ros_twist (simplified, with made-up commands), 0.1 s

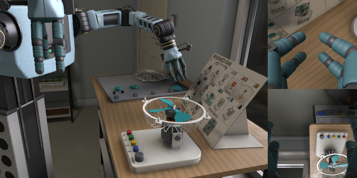R 342 -291 371, 0 0 -100, -57 82 1, 112, tips 19 -66 131, 19 66 131, -19 66 131, -19 -66 131. L 532 284 185, 39 -6 -92, -13 -99 1, 19, tips 18 17 131, 19 -18 131, -19 -18 131, -19 18 131. Base. Camera 673 -687 483, -32 88 -34, 94 34 1

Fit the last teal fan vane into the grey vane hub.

right_twist: {linear: {x: 0.000, y: 0.000, z: 0.000}, angular: {x: 0.00, y: 0.00, z: 0.00}}
right_gripper: {position: 0.112}
right_thumb: {thumb_x: 0.000, thumb_y: 0.000, thumb_z: 0.000}
right_index: {index_x: 0.000, index_y: 0.000, index_z: 0.000}
right_middle: {middle_x: 0.000, middle_y: 0.000, middle_z: 0.000}
right_ring: {ring_x: 0.000, ring_y: 0.000, ring_z: 0.000}
left_twist: {linear: {x: -0.052, y: 0.260, z: -0.083}, angular: {x: 0.00, y: 0.03, z: 0.68}}
left_gripper: {position: 0.019}
left_thumb: {thumb_x: 0.000, thumb_y: 0.000, thumb_z: 0.000}
left_index: {index_x: 0.000, index_y: 0.000, index_z: 0.000}
left_middle: {middle_x: 0.000, middle_y: 0.000, middle_z: 0.000}
left_ring: {ring_x: 0.000, ring_y: 0.000, ring_z: 0.000}
cmd_vel: {linear: {x: 0.000, y: 0.000}, angular: {z: 0.00}}
